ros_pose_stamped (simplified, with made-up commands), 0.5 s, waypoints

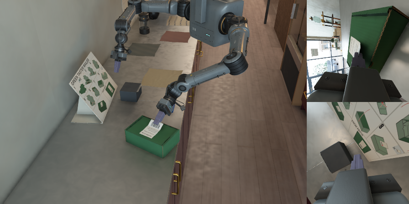R 598 -227 160, 37 18 -91, 43 -90 0, 0. L 645 320 98, 80 33 -50, -46 -19 -87, 0. Base. Camera 1310 1402 1063, -43 -72 -55, -84 54 -4
right_pose: {position: {x: 0.5979, y: -0.2269, z: 0.1601}, orientation: {x: -0.954, y: -0.214, z: -0.204, w: 0.047}}
right_gripper: {position: 0.0000}
left_pose: {position: {x: 0.6451, y: 0.3200, z: 0.0979}, orientation: {x: -0.718, y: 0.482, z: -0.278, w: 0.418}}
left_gripper: {position: 0.0002}
base: {forward: 0.0000, left: 0.0000, turn_left: 0.000}

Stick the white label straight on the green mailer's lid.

right_pose: {position: {x: 0.5978, y: -0.2268, z: 0.1600}, orientation: {x: -0.954, y: -0.214, z: -0.204, w: 0.047}}
left_pose: {position: {x: 0.6293, y: 0.3139, z: 0.1071}, orientation: {x: -0.719, y: 0.482, z: -0.277, w: 0.416}}
left_gripper: {position: 0.0149}
